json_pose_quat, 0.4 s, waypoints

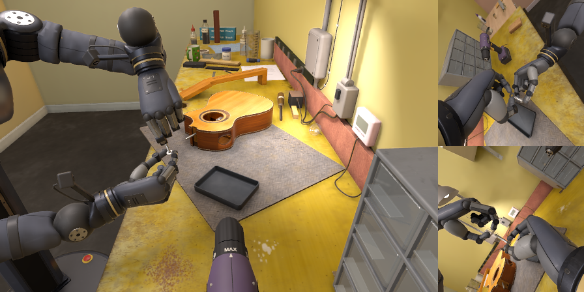R 553 214 159, -18 96 20, 98 18 3, 3, tips 15 33 124, 16 58 125, 7 44 65, -10 42 58, -22 41 53. L 554 209 204, 4 20 -98, -71 69 11, 4, tips 17 -33 107, 18 -59 109, 6 -44 65, -10 -42 58, -21 -41 53. Camera 925 -146 495, -47 70 -53, 84 53 -4
{"right": {"position": [0.553, 0.214, 0.159], "rotation": [0.588, -0.395, -0.492, -0.507], "gripper": 0.003, "thumb": [0.015, 0.033, 0.124], "index": [0.016, 0.058, 0.125], "middle": [0.007, 0.044, 0.065], "ring": [-0.010, 0.042, 0.058], "little": [-0.022, 0.041, 0.053]}, "left": {"position": [0.554, 0.209, 0.204], "rotation": [0.057, -0.381, 0.919, 0.085], "gripper": 0.004, "thumb": [0.017, -0.033, 0.107], "index": [0.018, -0.059, 0.109], "middle": [0.006, -0.044, 0.065], "ring": [-0.010, -0.042, 0.058], "little": [-0.021, -0.041, 0.053]}}

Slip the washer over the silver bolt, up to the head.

{"right": {"position": [0.553, 0.213, 0.159], "gripper": 0.000, "thumb": [0.016, 0.038, 0.122], "index": [0.017, 0.052, 0.123], "middle": [0.006, 0.044, 0.066], "ring": [-0.010, 0.041, 0.058], "little": [-0.021, 0.040, 0.054]}, "left": {"position": [0.555, 0.210, 0.201], "rotation": [0.056, -0.381, 0.919, 0.084], "gripper": 0.000, "thumb": [0.017, -0.036, 0.106], "index": [0.018, -0.056, 0.107], "middle": [0.006, -0.043, 0.068], "ring": [-0.010, -0.041, 0.060], "little": [-0.021, -0.041, 0.055]}}
